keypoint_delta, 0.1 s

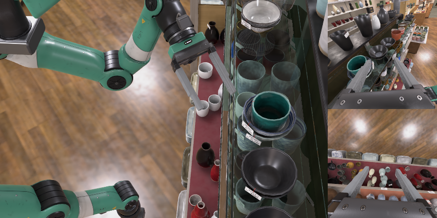R -162 1202 451, 0 100 0, 12 0 99, 80. L 71 645 525, 44 45 -78, -89 7 -46, 69. Base. Camera 2184, -5 79 61, 100 6 0

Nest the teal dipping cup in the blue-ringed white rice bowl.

R500500500500500500500500500 L467507506492482486512481496
